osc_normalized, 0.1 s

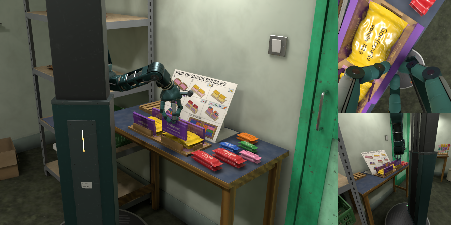R -13 -369 141, -5 -9 -99, -69 73 -3, 15, tips 0 -17 153, 13 7 152, -13 8 152. Base. Camera -1532 -385 730, 94 2 -34, 2 -100 1

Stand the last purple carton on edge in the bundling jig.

[0.001, 0.001, -0.035, 0.000, -0.004, 0.001, 1.00, 0.000, 0.000, 0.000, 0.000, 0.000, 0.000, 0.000, 0.000, 0.000, 0.000, 0.000, 0.000]
